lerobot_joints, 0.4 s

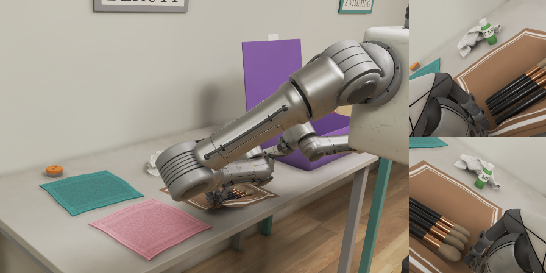R joints 25 36 -66 118 2 -80 80, 502 -95 43, -2 8 -100, 100 -1 -3, 0, tips 20 56 130, 29 58 136, 6 51 132, -11 54 131. L joints 36 46 -82 120 1 -74 96, 502 117 43, 2 -8 -100, -100 0 -2, 0, tips 19 -49 132, 26 -59 136, 6 -58 134, -11 -54 132. Torso joints 826. Base. Camera -357 1099 667, 66 -69 -31, -71 -71 7
{"right_j1.pos": 24.6, "right_j2.pos": 36.0, "right_j3.pos": -66.3, "right_j4.pos": 118.3, "right_j5.pos": 2.0, "right_j6.pos": -80.0, "right_j7.pos": 80.3, "right_grip.pos": 0, "right_thumb_x.pos": 19.8, "right_thumb_y.pos": 56.0, "right_thumb_z.pos": 129.9, "right_index_x.pos": 28.5, "right_index_y.pos": 58.3, "right_index_z.pos": 136.0, "right_middle_x.pos": 5.5, "right_middle_y.pos": 50.8, "right_middle_z.pos": 131.6, "right_ring_x.pos": -11.5, "right_ring_y.pos": 54.0, "right_ring_z.pos": 131.3, "left_j1.pos": 35.7, "left_j2.pos": 45.7, "left_j3.pos": -82.2, "left_j4.pos": 120.2, "left_j5.pos": 1.3, "left_j6.pos": -74.3, "left_j7.pos": 96.4, "left_grip.pos": 0, "left_thumb_x.pos": 18.5, "left_thumb_y.pos": -49.2, "left_thumb_z.pos": 132.0, "left_index_x.pos": 25.6, "left_index_y.pos": -59.2, "left_index_z.pos": 135.5, "left_middle_x.pos": 5.8, "left_middle_y.pos": -58.1, "left_middle_z.pos": 134.0, "left_ring_x.pos": -11.2, "left_ring_y.pos": -53.8, "left_ring_z.pos": 131.5, "t1.pos": 826.3, "forward.pos": 0.0, "left.pos": 0.0, "turn_left.pos": 0.0}

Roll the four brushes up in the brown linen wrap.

{"right_j1.pos": 29.0, "right_j2.pos": 35.7, "right_j3.pos": -63.4, "right_j4.pos": 117.7, "right_j5.pos": 14.2, "right_j6.pos": -83.6, "right_j7.pos": 77.9, "right_grip.pos": 0, "right_thumb_x.pos": 17.8, "right_thumb_y.pos": 46.8, "right_thumb_z.pos": 132.1, "right_index_x.pos": 25.3, "right_index_y.pos": 54.5, "right_index_z.pos": 135.1, "right_middle_x.pos": 6.7, "right_middle_y.pos": 56.0, "right_middle_z.pos": 134.9, "right_ring_x.pos": -11.5, "right_ring_y.pos": 55.2, "right_ring_z.pos": 131.4, "left_j1.pos": 41.1, "left_j2.pos": 46.4, "left_j3.pos": -79.1, "left_j4.pos": 119.9, "left_j5.pos": 18.5, "left_j6.pos": -74.2, "left_j7.pos": 92.0, "left_grip.pos": 0, "left_thumb_x.pos": 20.4, "left_thumb_y.pos": -68.7, "left_thumb_z.pos": 122.7, "left_index_x.pos": 22.0, "left_index_y.pos": -43.8, "left_index_z.pos": 129.1, "left_middle_x.pos": 5.7, "left_middle_y.pos": -52.2, "left_middle_z.pos": 131.0, "left_ring_x.pos": -11.2, "left_ring_y.pos": -54.0, "left_ring_z.pos": 131.5, "t1.pos": 826.7, "forward.pos": 0.0, "left.pos": 0.1, "turn_left.pos": 0.0}
